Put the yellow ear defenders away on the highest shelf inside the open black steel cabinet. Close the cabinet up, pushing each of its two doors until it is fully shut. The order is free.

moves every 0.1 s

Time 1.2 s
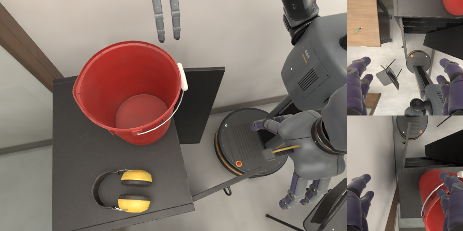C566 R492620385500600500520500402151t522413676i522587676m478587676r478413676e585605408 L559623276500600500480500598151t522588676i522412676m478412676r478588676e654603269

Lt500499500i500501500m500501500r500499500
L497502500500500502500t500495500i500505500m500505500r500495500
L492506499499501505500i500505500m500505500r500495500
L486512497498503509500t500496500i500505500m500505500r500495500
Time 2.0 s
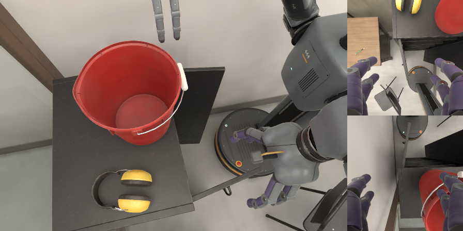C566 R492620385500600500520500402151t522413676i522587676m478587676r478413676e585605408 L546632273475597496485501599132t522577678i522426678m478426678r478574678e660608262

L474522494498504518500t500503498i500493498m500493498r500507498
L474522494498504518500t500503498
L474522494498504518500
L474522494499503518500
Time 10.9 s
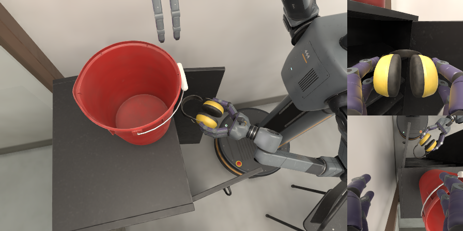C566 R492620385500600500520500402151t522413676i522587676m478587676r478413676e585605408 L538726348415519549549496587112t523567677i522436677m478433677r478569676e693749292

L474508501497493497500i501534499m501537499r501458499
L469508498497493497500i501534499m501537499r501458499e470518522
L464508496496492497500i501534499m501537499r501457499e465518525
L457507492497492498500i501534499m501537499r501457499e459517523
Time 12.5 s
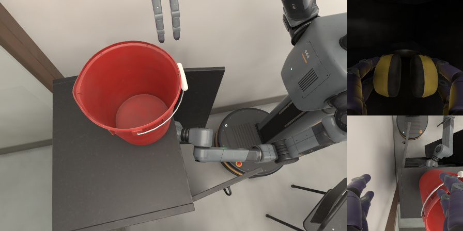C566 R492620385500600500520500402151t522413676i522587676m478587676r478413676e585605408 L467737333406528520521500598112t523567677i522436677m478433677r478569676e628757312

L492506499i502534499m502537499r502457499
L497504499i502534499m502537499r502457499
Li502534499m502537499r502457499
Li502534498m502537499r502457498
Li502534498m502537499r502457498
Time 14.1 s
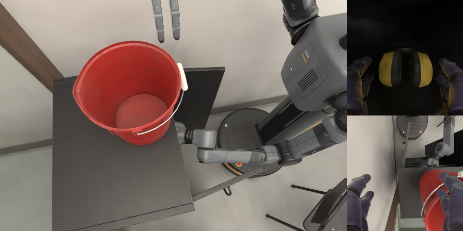C566 R492620385500600500520500402151t522413676i522587676m478587676r478413676e585605408 L473737332406528520521500598151t522587676i522413676m478413676r478588676e634758311

L547487500501501499500t500500499e535507500
L549483506501501497500e532506502
L546478515501502496500e524504506
L541474522501502495500e514502509
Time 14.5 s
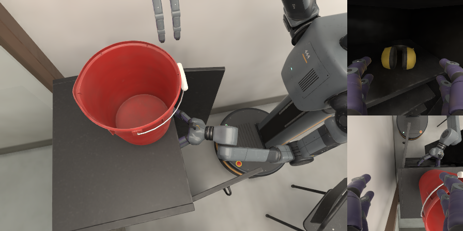C566 R493620385500600500520500402151t522413676i522587676m478587676r478413676e585605408 L494730334407531522522498597151t522587675i522413676m478412676r478588676e648761312

L536471526501503494500e503501511
L532468527501503493500e493500511
L530465524501503493500e484499509
L529463518501503493500e478497503
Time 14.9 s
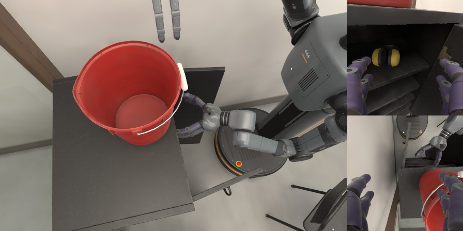C566 R492620385500600500520500402151t522413676i522587676m478587676r478413676e585605408 L507718344411537525525495597151t522587675i522413676m478412676r478588676e647761317

L528462507501503494500e472494478
L528461497501503495500e469488453
L529464482500503495500e473483439
L529466471e482478437
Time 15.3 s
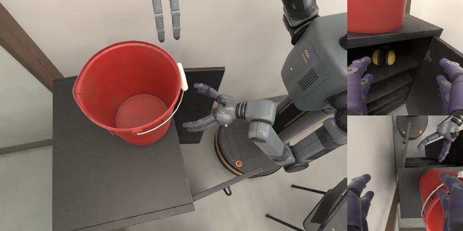C566 R492620385500600500520500402151t522413676i522587676m478587676r478413676e585605408 L521700344415544529528492596151t522587675i522413676m478412676r478588676e637757300

L527469464500502498500e491482454
L526472460500502498500e496489475
L525476458e498493485
L524478457500501499500e499494486
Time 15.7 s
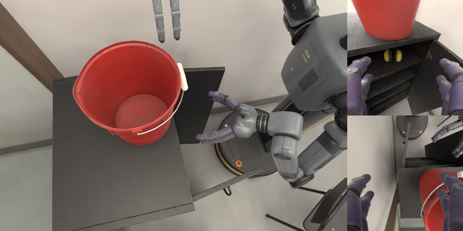C566 R493620385500600500520500402151t522413676i522587676m478587676r478413676e585605408 L533689328417546531530491595151t522587675i522413676m478412676r478588676e635752286

L523481454500501499500e502492483
L523484452499501498500e511487472
L524487451e521484463
L525489452499500498500e525485467
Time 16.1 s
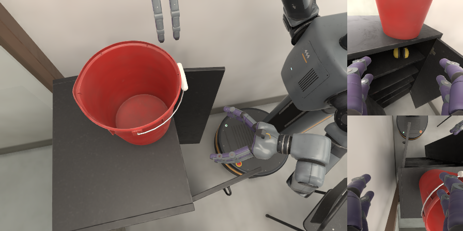C566 R492620385500600500520500402151t522413676i522587676m478587676r478413676e585605408 L542682310418547532532491594151t522587675i522413676m478412676r478588676e640747276

L526492452499501497500e528487472
L527497453499501496500e532486476
L529505456498500495500e539487480
L530513459497500493500e545488484
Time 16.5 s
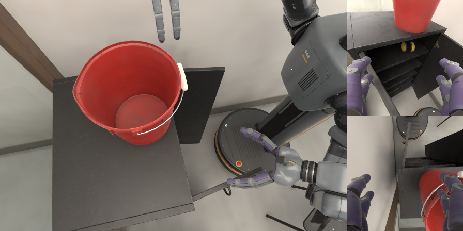C566 R492620385500600500520500402151t522413676i522587676m478587676r478413676e585605408 L556681288421552532532491594151t522587675i522413676m478412676r478588676e655742266

L530522465497501491500e543491492
L528530473496501490500e534498503
L522538484496500489500
L515542495496500489500
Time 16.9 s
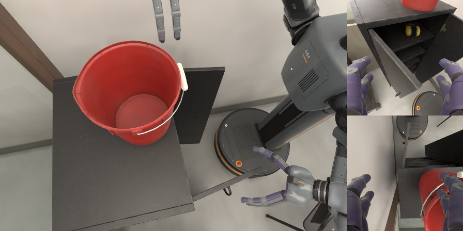C566 R493620385500600500520500402151t522413676i522587676m478587676r478413676e585605408 L568694276429564530532492594151t522587675i522413676m478412676r478588676e670742267

L503541508497500490500e532496505
L493536519497500493500e528491499
L488524526498500496500e512494498
L486512529e498498497
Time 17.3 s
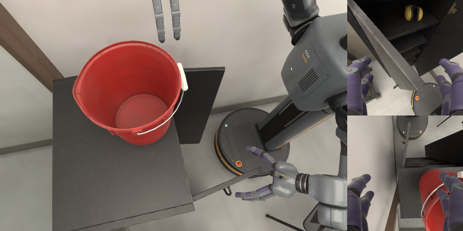C566 R493620385500600500520500402151t522413676i522587676m478587676r478413676e585605408 L567710283437572527532492595151t522587675i522413676m478412676r478588676e680740269

L486505531
L486502533500500501500
L483500536499501503500
L478500538499501503500
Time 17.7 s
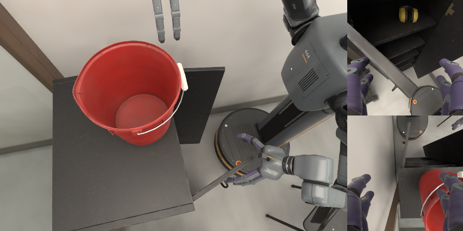C566 R493620385500600500521500402151t522413676i522587676m478587676r478413676e585605408 L560712297436572526531493595151t522587675i522410675m478412676r478588676e677738265

L474500536499500503500i500503501e475492484
L472501532i500504501e471491484
L471501526500500502500e470490486
L470500522500501503500e468491489
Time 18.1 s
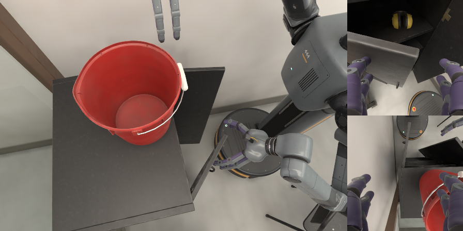C566 R492620385500600500520500402151t522413676i522587676m478587676r478413676e585605408 L548712311434571524531496595151t522587675i522413676m478412676r478588676e664733257

L467500519499501503500i500499500e466494492
L465500516499500503500e464496496
L462500512e465499501
L462500509500500502500e466501505
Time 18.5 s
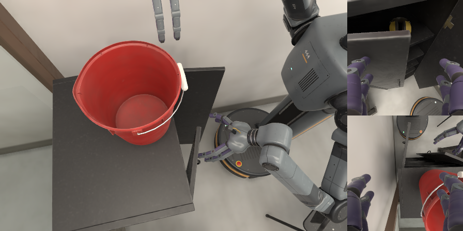C566 R493620385500600500520500402151t522413676i522587676m478587676r478413676e585605408 L534713318432569523531498595151t522587675i522412676m478412676r478588676e648731255

L467500505500500502500e473501506
L473500502500500502500e481501505
L481500500499500502500e487501504
L487500499
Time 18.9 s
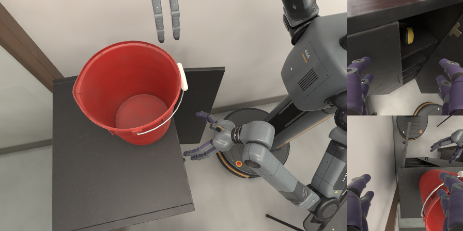C566 R492620385500600500520500402151t522413676i522587676m478587676r478413676e585605408 L521713320431569523531500595151t522587675i522412676m478412676r478588676e638731257

L493499499
hold
hold
hold
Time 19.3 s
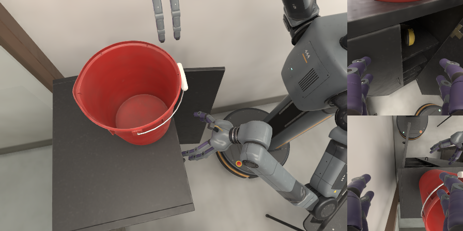C566 R493620385500600500520500402151t522413676i522587676m478587676r478413676e585605408 L520713319430568522530500595151t522587675i522413676m478412676r478588676e637731258

L506493499
L515485499
L525476503501501499500
L531471510502502498500e493493497
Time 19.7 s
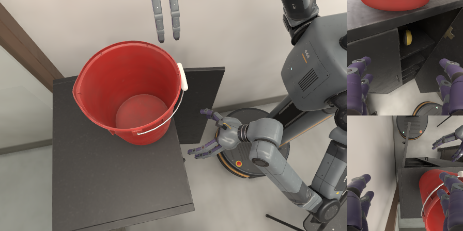C566 R492620385500600500520500402151t522413676i522587676m478587676r478413676e585605408 L528705320431568524531499595151t522587675i522413676m478412676r478588676e638729256

L533470521502502496500e480493500
L532473532502502495500e469492505
L528477540502502494500e463482501
L525481545502503494500e461473498
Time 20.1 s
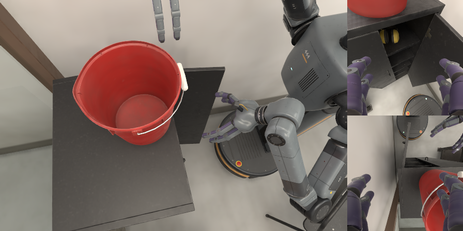C566 R492620385500600500520500402151t522413676i522587676m478587676r478413676e585605408 L541694335436572528534494594151t522587675i522413676m478412676r478588676e627725256

L522485546501503494500e460468498
L520488547501503495500e458472507
L517492548501503496500e460470509
L513495548500503496500e462463506
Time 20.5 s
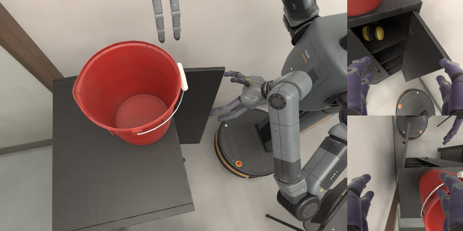C566 R493620385500600500521500402151t522413676i522587676m478587676r478413676e585605408 L550690355442576530536491593151t522587675i522413676m478412676r478588676e610712257

L509498547499502497500e464460508
L505502547499501498500e465463515
L502506547499499498500e464469524
L498509545498496499500e464471530
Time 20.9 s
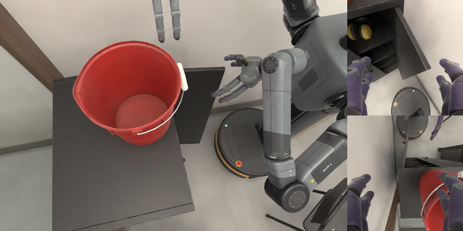C566 R493620385500600500520500402151t522413676i522587676m478587676r478413676e585605408 L551692375444579527535493593151t522587675i522413676m478412676r478588676e593695264

L494511541497492499500e466465532
L490513535497488498500e470460533
Re500500500 L487514526497485497500e476458530
L486514518497483497500e482459528
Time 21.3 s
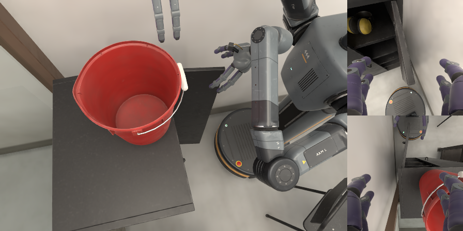C566 R492620385500600500520500402151t522413676i522587676m478587676r478413676e584605408 L547697387443581513519497598151t522587675i522413676m478412676r478588676e580679278

L485513510497482498500e488461522
L484513503498483497500e493467518
L483512494499484497500e498473510
L482511486499485497500e502479501
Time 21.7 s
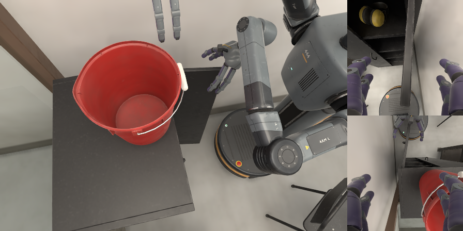C566 R492620385500600500520500402151t522413676i522587676m478587676r478413676e585605408 L539704388446584493489501599151t522587675i522413676m478412676r478588676e576664287

L483509475499489498500
L486506466500494499500
L494503463500497500500
L501500464500498501500
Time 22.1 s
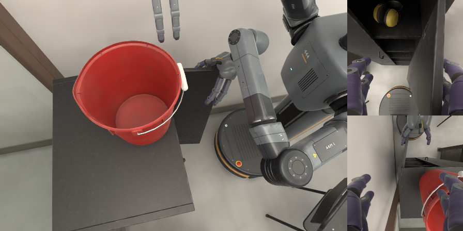C566 R492620385500600500520500402151t522413676i522587676m478587676r478413676e585605408 L535706373448584488480501598151t522587675i522413676m478412676r478589676e581663278

L503499465499498502500
L501500464499497503500r500499500
L498501463499496503500
L494501461499496503500t500499501
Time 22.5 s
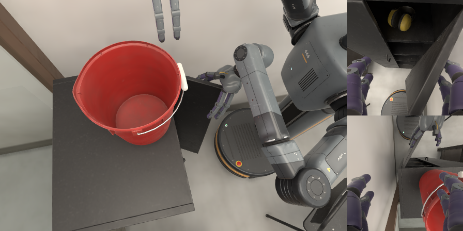C566 R493620385500600500520500402151t522413676i522587676m478587676r478413676e584605408 L535706359445582486476501597151t522589675i522413676m478412676r478587676e590664265

L489501461499496503500
L485500463499496503500t500499501
L480500466499496503500
L477500469499496503500
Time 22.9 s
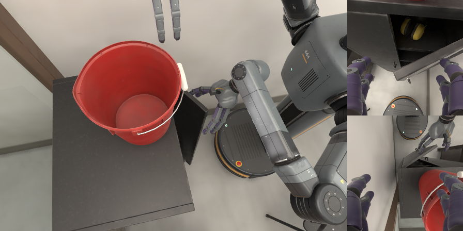C566 R493620385500600500521500402151t522413676i522587676m478587676r478413676e584605408 L527706341442579481470501595151t522588676i522413676m478412676r478587676e599665255

L473501473499497503500
L471500476499497503500
L474500481499497503500
L478500487500498503500
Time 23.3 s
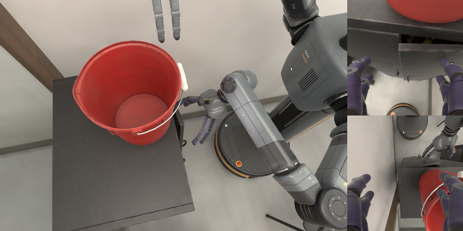C566 R492620385500600500520500402151t522413676i522587676m478587676r478413676e585605408 L516706332440577478466501594151t522588676i522413676m478412676r478587676e603667252

L483500492500498502500
L488500495
hold
L499500500500500501500
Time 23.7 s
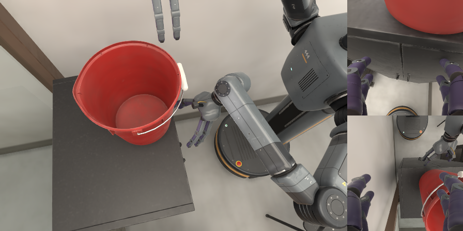C566 R492620385500600500520500402151t522413676i522587676m478587676r478413676e585605408 L511706330439576477464500593151t522588676i522413676m478412676r478587676e602667252

hold
hold
L509498502
L520496505
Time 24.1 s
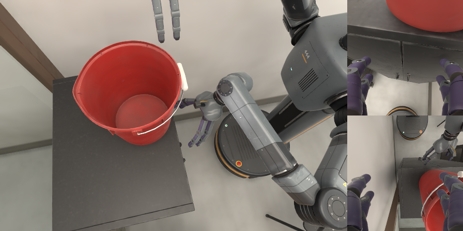C566 R492620385500600500520500402151t522413676i522587676m478587676r478413676e585605408 L513706330439576477464500593151t522588676i522413676m478412676r478587676e603667252

L531493507
L538491508
L538491508
L534493507e505491498
